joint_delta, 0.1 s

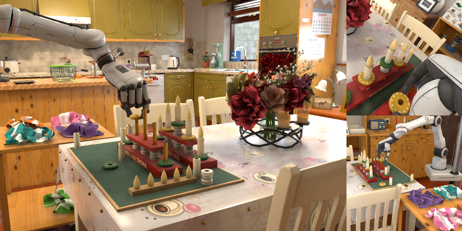R joints -36 20 83 -58 75 73, 661 304 937, 12 15 -98, 75 -66 -1, 29, tips 21 33 176, 22 100 178, 9 64 89, -14 60 80, -31 60 73. Torso joints 333. Camera 695 -863 1136, 8 98 -18, 100 -9 -1

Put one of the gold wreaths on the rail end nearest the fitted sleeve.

R501505527503469532485t500511498i501491499m500500500r500500500l501499500
